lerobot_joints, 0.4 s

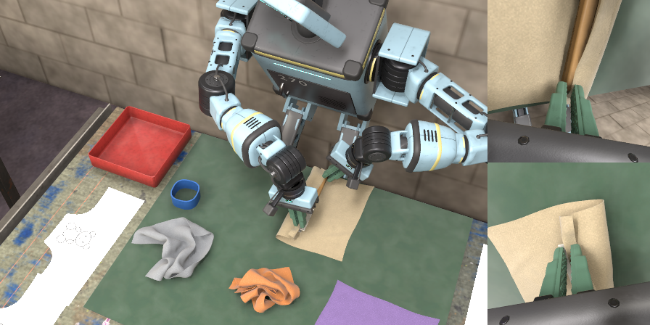R joints 127 -12 -91 53 100 -81 65, 550 155 893, -1 20 -98, -1 -98 -20, 7. L joints 117 68 -83 135 -76 64 -116, 374 169 892, -1 -53 -85, 1 -85 53, 7. Torso joints 332. Base. Camera 1398 460 2158, -58 -31 -75, -44 90 -3
{"right_j1.pos": 126.8, "right_j2.pos": -12.3, "right_j3.pos": -91.2, "right_j4.pos": 52.7, "right_j5.pos": 100.2, "right_j6.pos": -80.9, "right_j7.pos": 65.4, "right_grip.pos": 7, "left_j1.pos": 116.7, "left_j2.pos": 67.9, "left_j3.pos": -82.7, "left_j4.pos": 135.0, "left_j5.pos": -75.9, "left_j6.pos": 64.3, "left_j7.pos": -115.7, "left_grip.pos": 7, "t1.pos": 331.7, "forward.pos": 0.0, "left.pos": 0.0, "turn_left.pos": 0.0}

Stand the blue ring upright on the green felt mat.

{"right_j1.pos": 126.8, "right_j2.pos": -12.3, "right_j3.pos": -91.2, "right_j4.pos": 52.8, "right_j5.pos": 100.2, "right_j6.pos": -80.8, "right_j7.pos": 65.4, "right_grip.pos": 15, "left_j1.pos": 116.7, "left_j2.pos": 67.9, "left_j3.pos": -82.7, "left_j4.pos": 135.0, "left_j5.pos": -75.9, "left_j6.pos": 64.3, "left_j7.pos": -115.6, "left_grip.pos": 15, "t1.pos": 331.6, "forward.pos": 0.0, "left.pos": 0.0, "turn_left.pos": 0.0}
